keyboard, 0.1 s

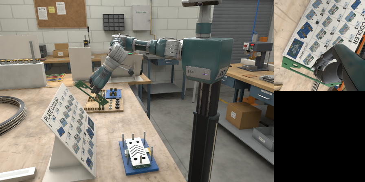R -211 313 941, -51 68 53, -33 42 -85, 0, tips 15 39 124, 24 53 126, 6 54 125, -10 42 56, -22 42 51. Base. Camera 545, 0 32 95, 100 0 0

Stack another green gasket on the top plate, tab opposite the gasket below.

> d8 r1 s13 i2 q3 j1
